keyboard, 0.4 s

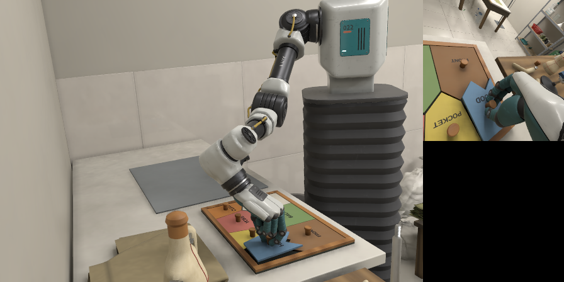R 102 442 768, 4 100 4, 88 -1 -48, 7, tips 15 35 124, 24 57 125, 6 56 126, -10 42 60, -22 40 54. Base. Camera 483, -2 25 97, 100 8 0

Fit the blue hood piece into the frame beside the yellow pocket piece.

> d1 f3 k1 x7
